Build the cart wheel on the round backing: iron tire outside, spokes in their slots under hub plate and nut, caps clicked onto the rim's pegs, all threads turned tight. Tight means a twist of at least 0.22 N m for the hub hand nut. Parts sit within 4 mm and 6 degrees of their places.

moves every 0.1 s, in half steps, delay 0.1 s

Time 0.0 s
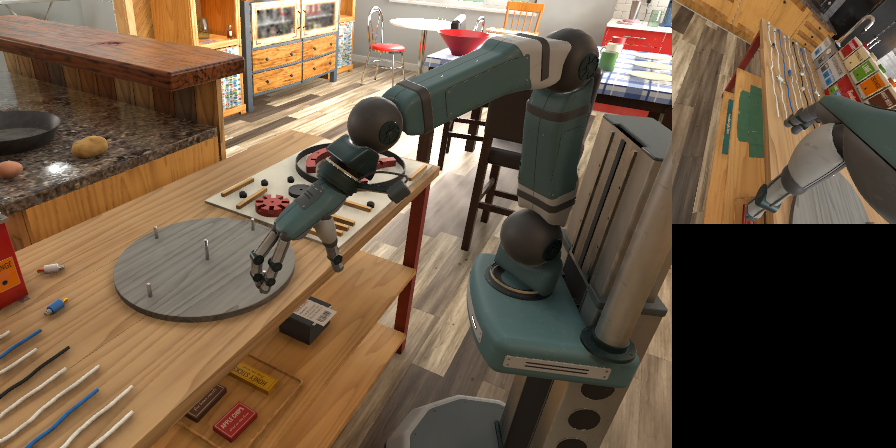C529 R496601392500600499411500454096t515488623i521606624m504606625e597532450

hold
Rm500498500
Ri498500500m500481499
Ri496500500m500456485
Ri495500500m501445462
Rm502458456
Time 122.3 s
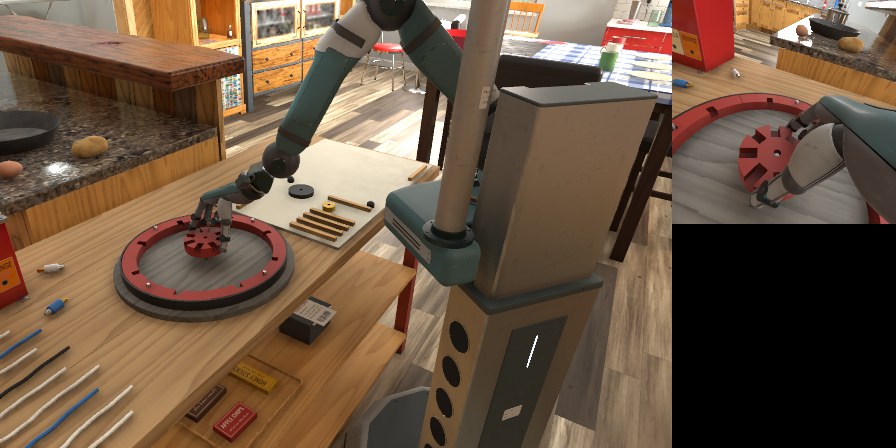C529 R441635469473588460417500555059t516497625i516597626m506545563e527516476

R500530500
R502522501
R502516501
hold
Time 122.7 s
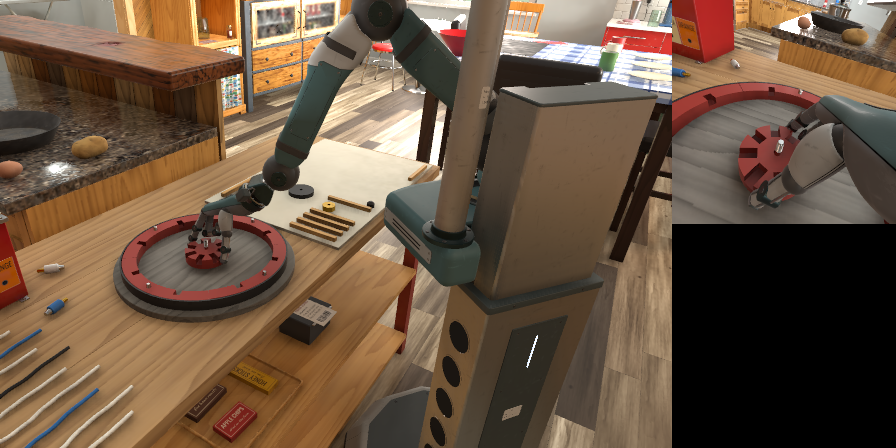C529 R441642469473588460417500555059t516497625i516597626m506545563e523520476

hold
R500500500
hold
Rt500522502i500479502
Rt500507501i500493501
R502500501t500499500i500501500
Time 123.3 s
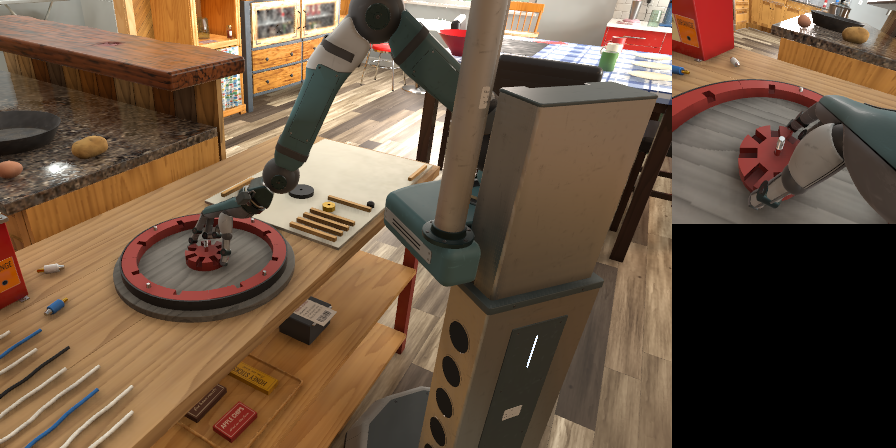C529 R441643469473588460417500555059t516496625i515597626m506545563e522521476

Rt500497500i500502500
Rt500496499i500503499
hold
hold
hold
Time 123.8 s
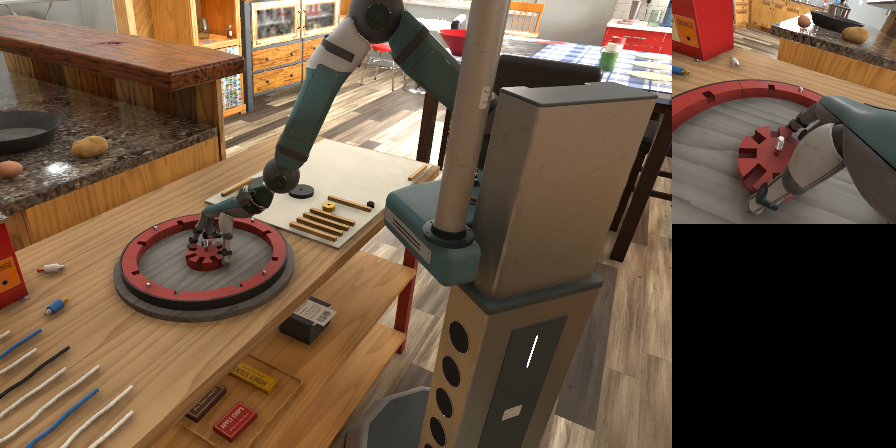C529 R441643469473588460417499555066t515492624i515599626m506545563e522521476

hold
Ri501503499
hold
hold
Ri500503499
hold
Ri500503499
Ri500503499
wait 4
Ri499503499
hold
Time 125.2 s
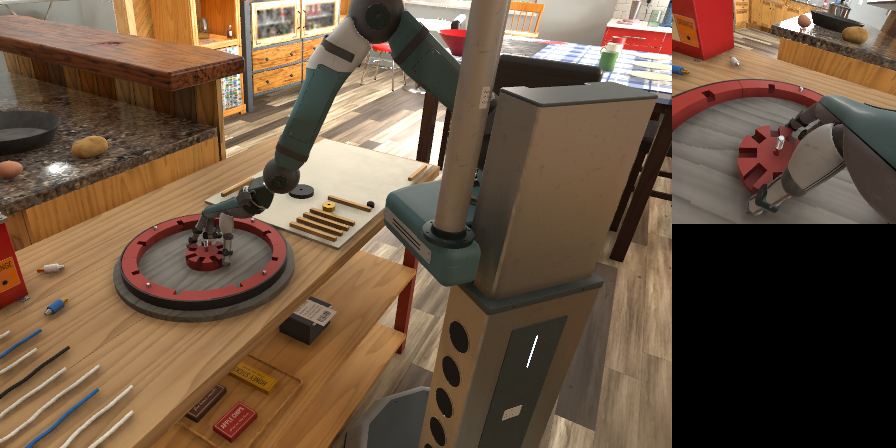C529 R441643469473588460417500555067t515491624i516601625m506545563e522521476

Rt500499500i499501499m500500501
Rt500498500i500501500m500499505
Rt500498499i500502499m500499506
Rt500498499m500500506
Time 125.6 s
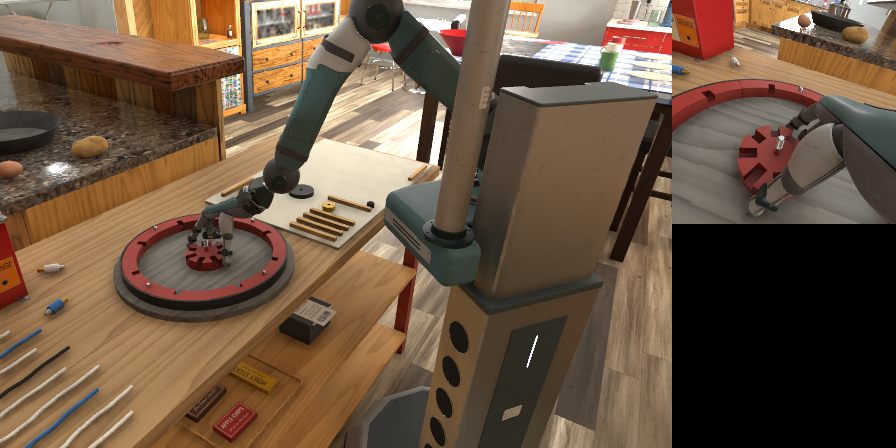C529 R441643469473588460417500555068t515490624i515603625m506544564e522521476

Rm500500506
Ri500501500m500500505
Rt500499500m500500504
Rm500500502
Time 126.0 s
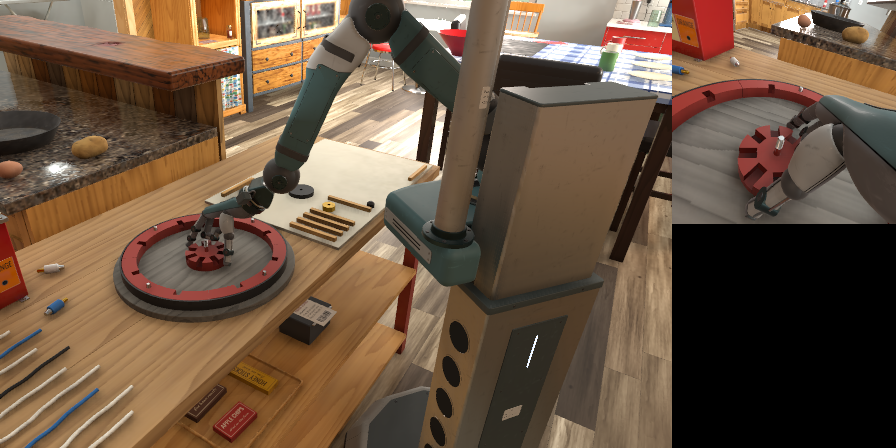C529 R441643469473588460417500555071t515488623i515605624m506544572e522521476

hold
hold
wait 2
R500496500
R500482500
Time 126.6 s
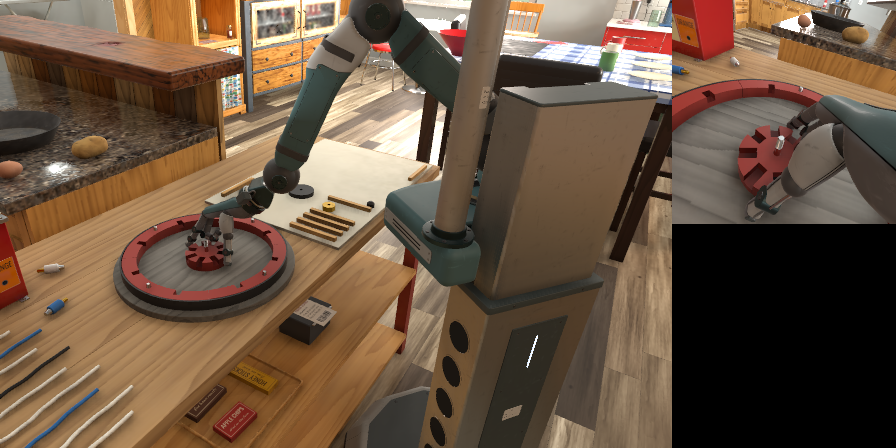C529 R441643469473588460417500555072t515488623i515605624m506544574e522521476

R500462500
R501440507501500498500
R500430521504500497500t500511502i500495502
R499444556511500497500t500517502i500489502
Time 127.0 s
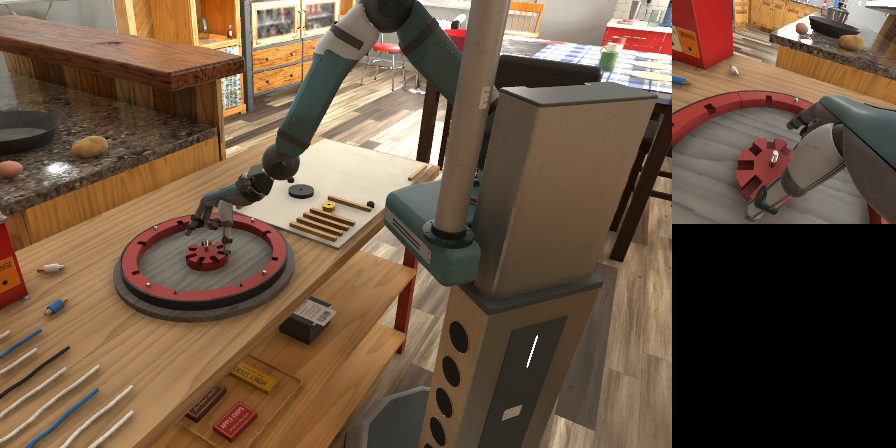C529 R441634470474588461417500556072t515488623i515605624m506544574e527516476

R499468595516502495500t500515501i500489501
R498486617518502492500t500510500i500488500
R498494622519502490500t500509499i500490499
R500498623519500490500t500512500i500489500
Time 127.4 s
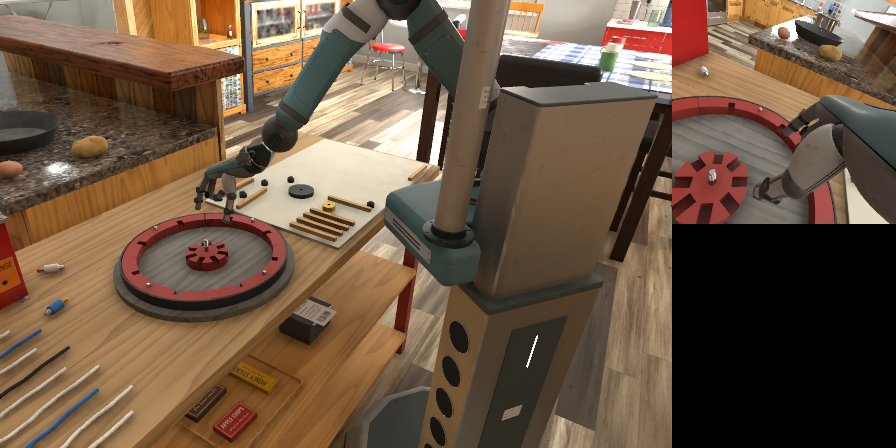C529 R441628490478593471417497556047t516505625i515590625m506544574e532512482

R499500624519500490500t500512500i500488500
R500500627519500490500t500511500i500487500
R500500625517498489500t500509500i500488500
R500498625517498489500t500508500i500488500
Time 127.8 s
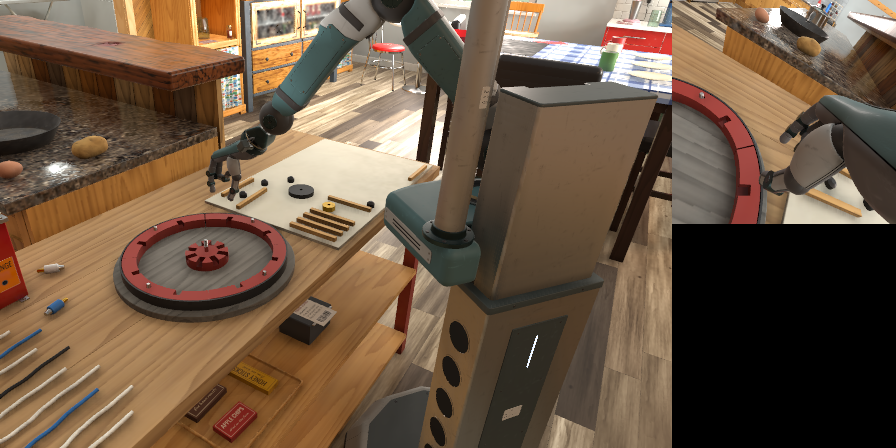C529 R441628516485598484417496555025t515519625i515575625m506544574e532514491

R498498626516498488500t500508500i500495500
R498500626516496488500t500503500i500495500
R500502625516494488500i500499500
R502508619514494487500t500505498i500492498m500500499
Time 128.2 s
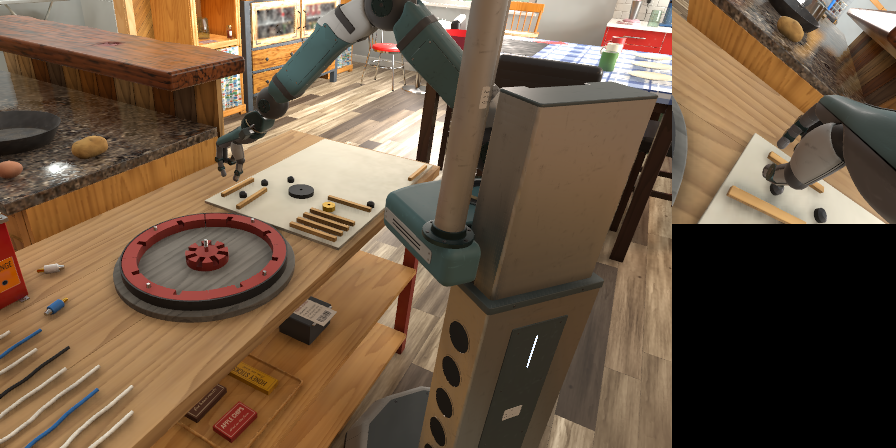C529 R440628542494600495415498553014t515526625i516567626m506544574e530519501

R501516607511494488500t500501500i500499500m500500501
R500536571508496493500t500507499i500494499m500500499
R501552532t500511497i501491497m500500497
R501550510t500499500i500502500m500500501
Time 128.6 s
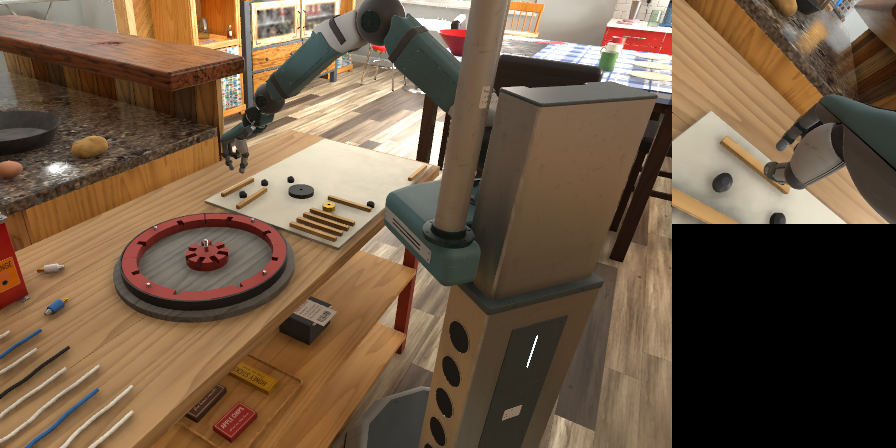C529 R440634560502600502413501550007t516531624i516562625m506544574e527527510

R501536503m500500502
R502518501i499507502m500500502
hold
hold
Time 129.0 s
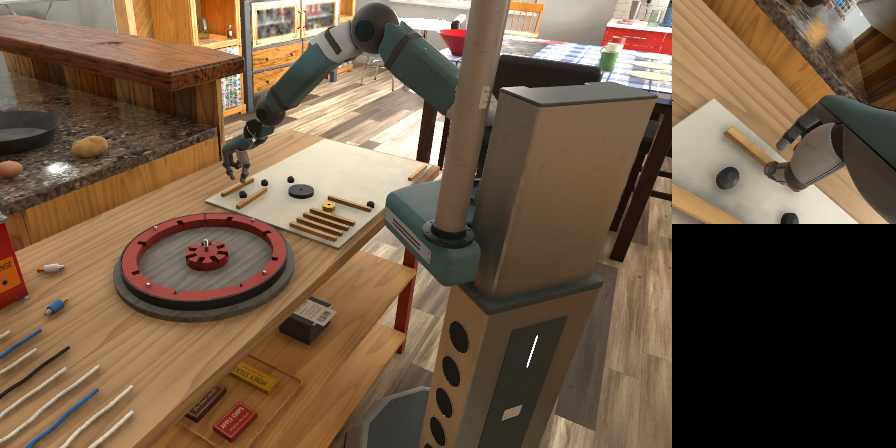C529 R440640561501600502413500550010t515529624i516565625m506544574e525532512

hold
R500514500
R500526500
R500526500
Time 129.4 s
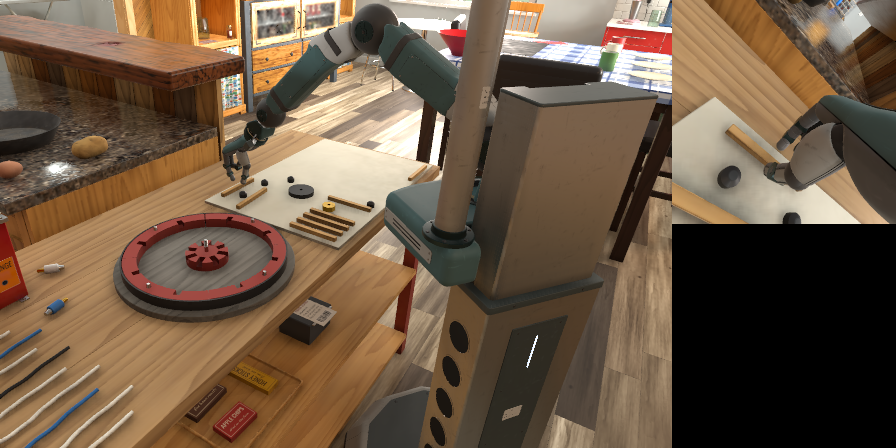C529 R441642561501600502413500550011t515528624i515565625m506544574e525532513

R500520500
hold
hold
hold
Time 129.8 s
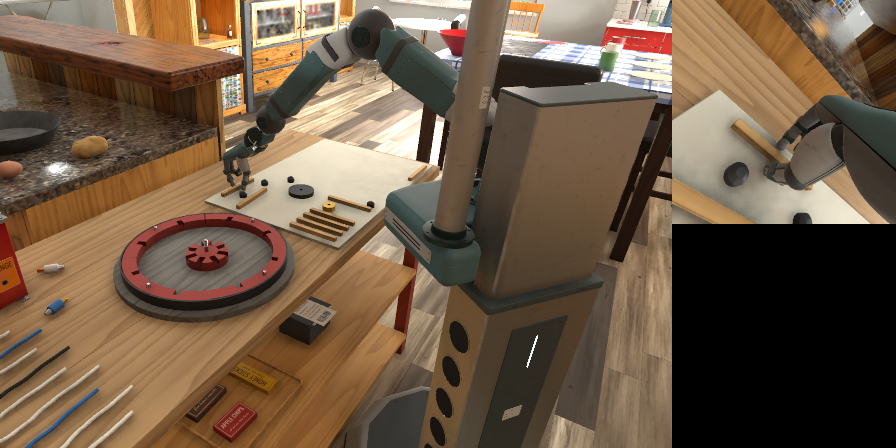C529 R440645561501600502413500550011t515528624i515565625m506544574e523535513

Rt500504500i500496500
hold
Rt499504500i500496500
Rt499504500i500496500
Rt500503500i501496500
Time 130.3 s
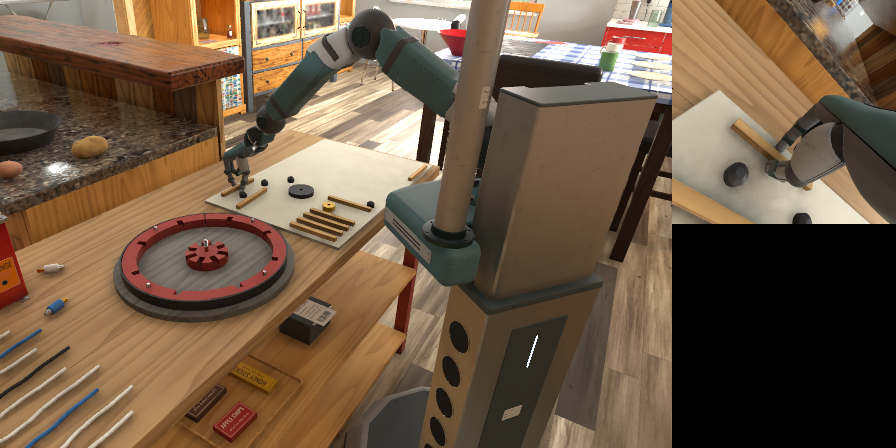C529 R440645561501600502413500550005t515532624i515561625m506544574e523535513

Rt500503500i500496500
Rt500504500i500495500
Rt501504499i501495499m500500499
Rt501510497i502490496m500500497
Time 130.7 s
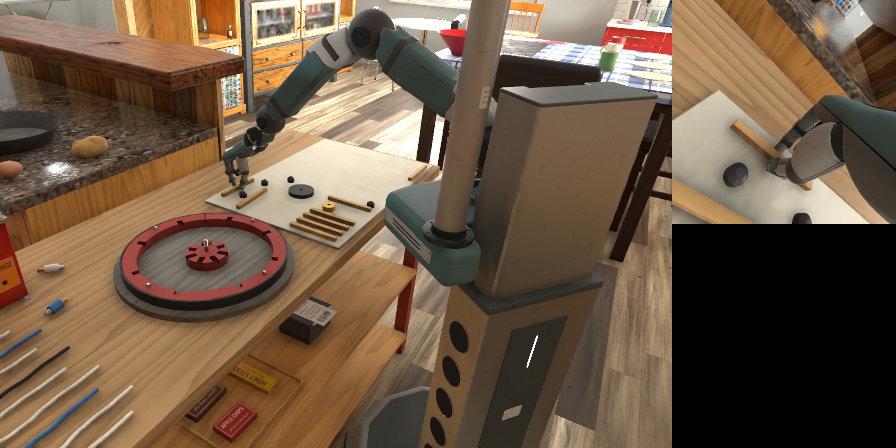C529 R440645561501600502413500550002t515534625i516558626m506544574e523535513

Rt502515494i503485493
Ri502486494m500500497
Rt501516495i502485495m500500497
Rt501515495m500500497
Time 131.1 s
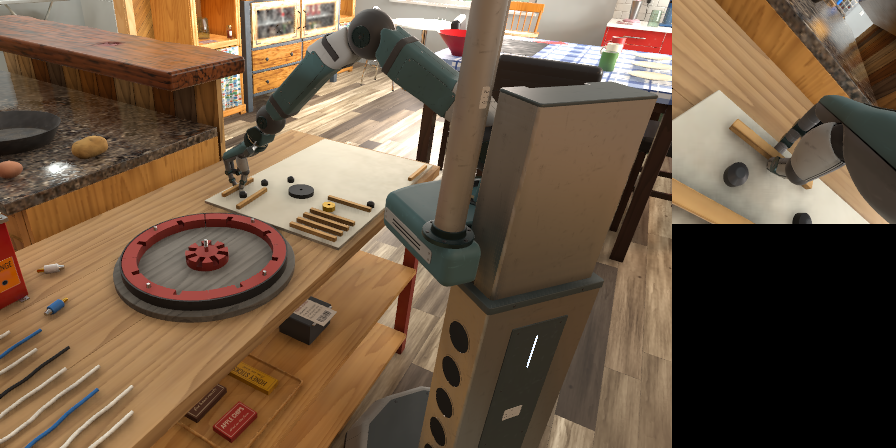C529 R440645561501600502413500550000t515535624i516557625m507544571e523535513

Rm500500497
hold
R500490500t502515495i503485494m500500497
R500474500
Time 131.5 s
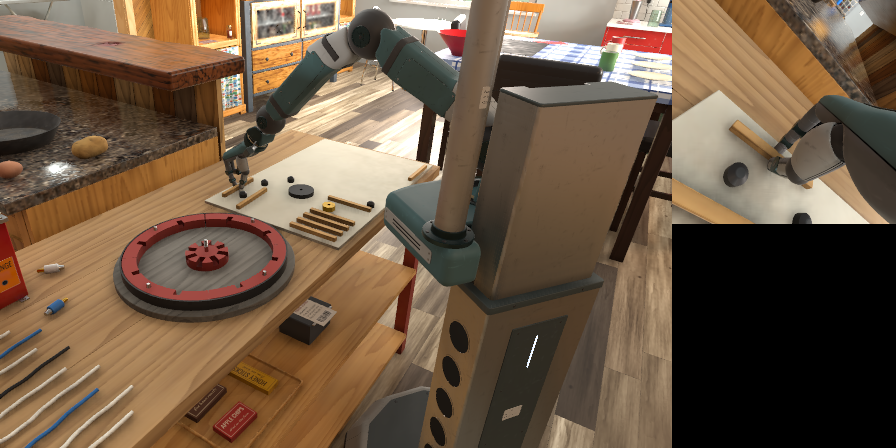C529 R440645561501600502413500550000t515536624i516557626m507544568e523535513

R500450496
R501430489m500500497
R499430463499496502500
R500454420496494503500
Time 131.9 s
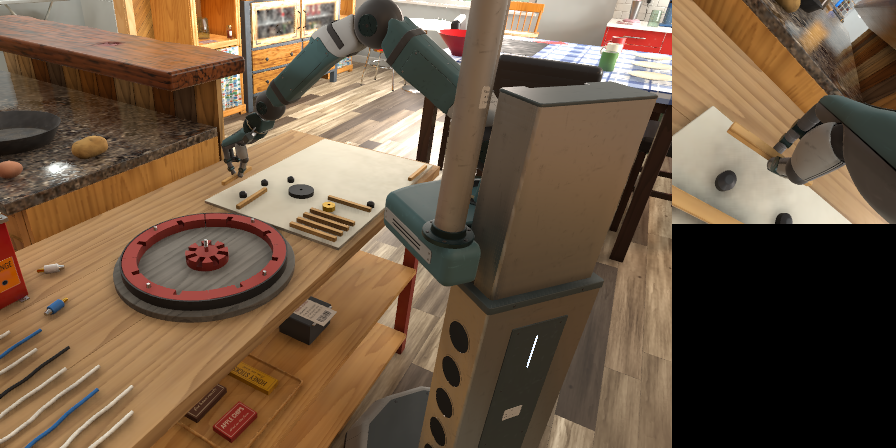C529 R440634559501600502413499550000t515536624i517557626m507544564e526529511

R497476387494492503500m500501499
R497490376493492505500
R498496374493490505500
R498498374493490505500
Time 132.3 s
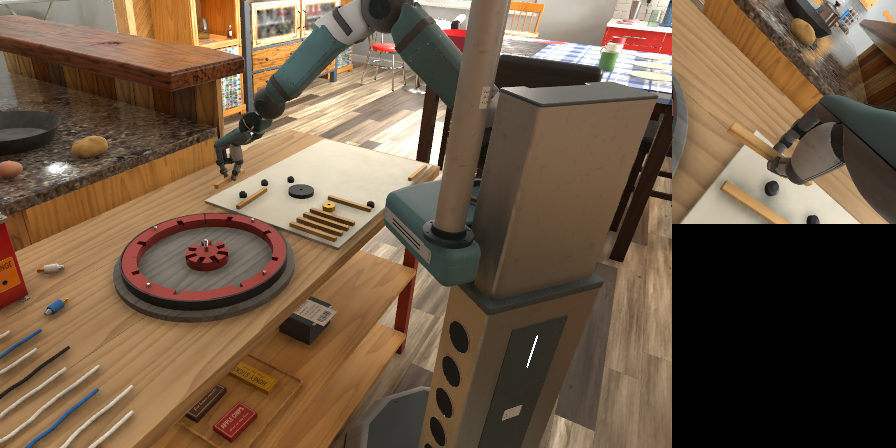C529 R440629536497600498411498545000t515536624i517557626m507545563e529520501

R495498370493488505500
R496498373494488503500
R497498371492488502500
R495498370491488504500t503515495
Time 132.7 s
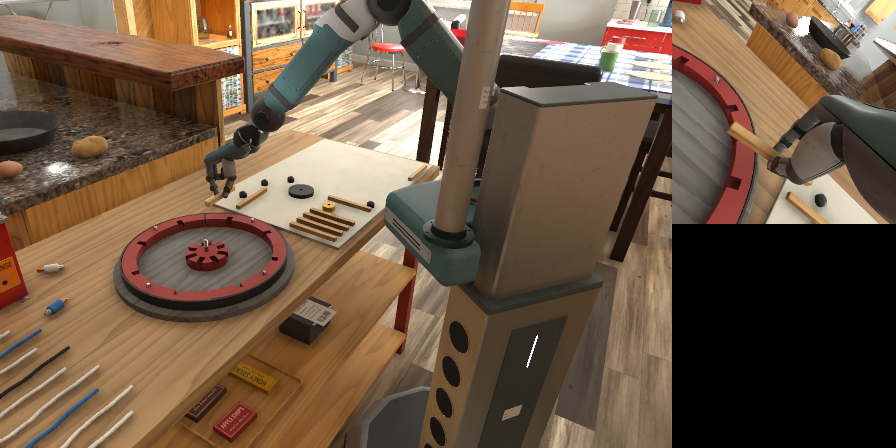C529 R439629510494600493407497537000t515536624i517557626m507545563e530515491

R495498370491488504500
R497498371492486502500
R497498371492486502500
R495498370492486502500
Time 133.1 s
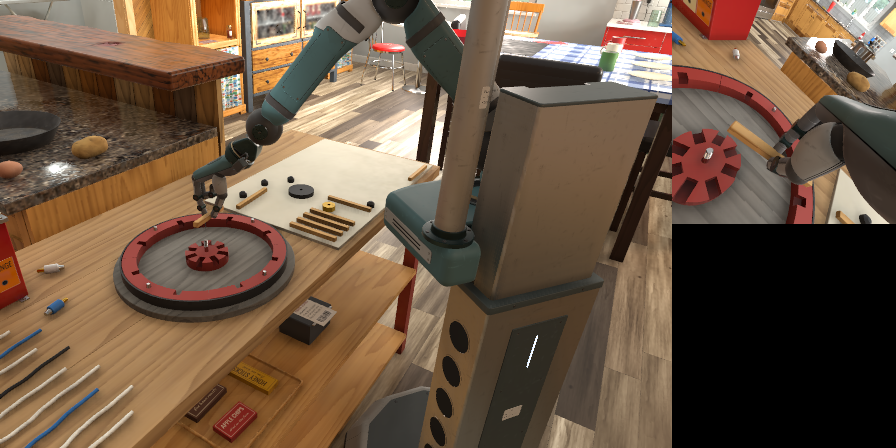C529 R439628484493599487404497528000t515536624i517557626m507545563e531513481

R496498373492486502500
R496498373490486501500
R498502385490488501500
R499506409493490501500
